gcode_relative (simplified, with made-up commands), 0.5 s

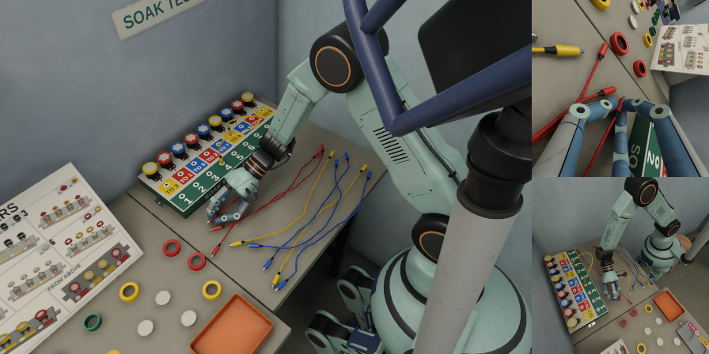R 449 187 22, 19 82 -54, 90 7 43, 8, tips 0 -13 147, 9 6 145, -10 7 147. Base. Camera -1 489 781, 43 -49 -76, -77 -64 -3

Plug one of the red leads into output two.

G91 G1 X0.0 Y0.0 Z4.8 A0.0 B0.0 C0.0 S0.0
M100 (thumb) 0.0 11.7 -6.8
M100 (index) -10.8 -5.1 -7.1
M100 (middle) 17.3 -11.7 -12.6
